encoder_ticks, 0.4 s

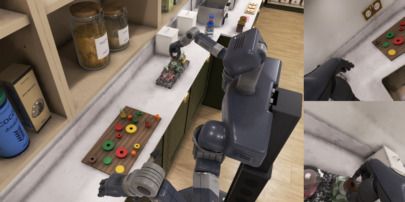R joints 78 78 -69 69 68 -68 5, 520 -573 143, 0 0 -100, 95 -32 0, 19, tips 15 23 124, 15 68 125, 6 45 63, -10 42 56, -22 42 51. L joints 103 71 -39 110 88 -106 -3, 299 456 259, 0 0 -100, -100 0 0, 96, tips 15 12 123, 21 -106 124, 4 -106 125, -13 -107 122, -28 -104 102. Torso joints 626. Base. Camera 37 760 1047, 32 -66 -68, -90 -44 0
2938,2939,1260,2835,2820,1278,2107,19,15,23,124,15,68,125,6,45,63,-10,42,56,-22,42,51,3222,2860,1602,3302,3051,839,2019,96,15,12,123,21,-106,124,4,-106,125,-13,-107,122,-28,-104,102,626,0,0,2048

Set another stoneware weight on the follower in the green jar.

2938,2936,1259,2834,2817,1280,2106,5,15,24,124,15,67,125,6,45,62,-10,43,56,-21,41,51,3222,2860,1602,3302,3051,839,2019,96,15,12,123,21,-106,124,4,-106,125,-13,-107,122,-28,-104,102,626,0,0,2048
